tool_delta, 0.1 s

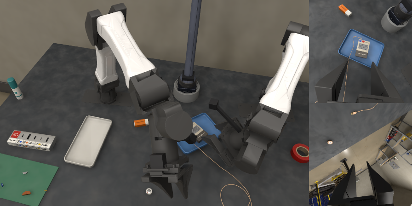R 58 603 254, 13 66 -74, 89 -40 -21, 33. L 179 679 484, -38 82 42, 73 0 68, 63. Camera 757, 0 75 67, 100 0 0

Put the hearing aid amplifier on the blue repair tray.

R500500500500500500500 L501503498499500500499
